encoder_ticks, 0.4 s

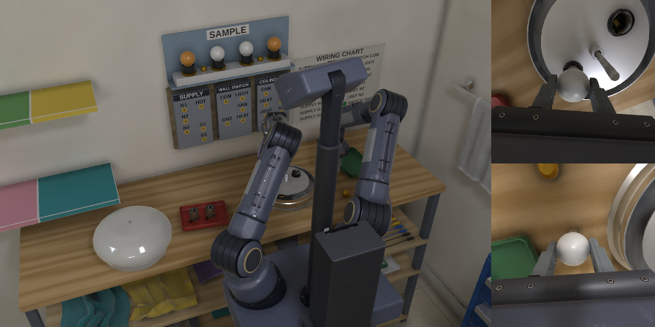R joints 19 36 8 89 -30 54 11, 506 -333 914, 1 0 -100, 11 99 0, 46. L joints -58 67 -46 67 26 69 165, 501 -98 965, -1 0 -100, -57 -82 0, 46. Torso joints 533. Base. Camera -819 460 2042, 77 -26 -58, -34 -94 -3
2260,2457,2137,3061,1707,2664,2177,46,1387,2807,1528,2814,2344,2838,3923,46,533,0,0,2048

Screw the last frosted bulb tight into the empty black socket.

2259,2458,2137,3060,1707,2664,2177,43,1390,2813,1531,2819,2346,2827,3920,43,533,0,0,2048
